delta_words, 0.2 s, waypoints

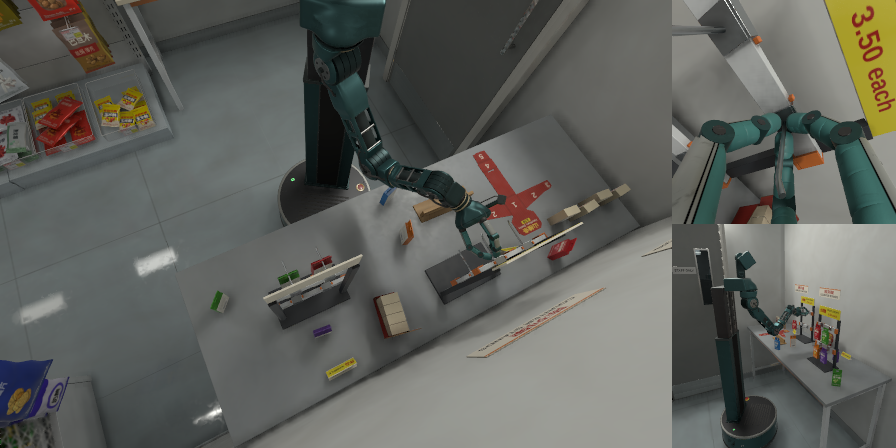R 497 913 264, 46 14 -88, -73 -50 -46, 8, tips 0 -12 152, 10 6 152, -11 6 152. Base. Camera 1226, 6 94 35, 100 -7 0

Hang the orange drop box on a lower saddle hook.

R left 18 up 22 away 34 open 4t500498501i502502501m499501501 B500500500
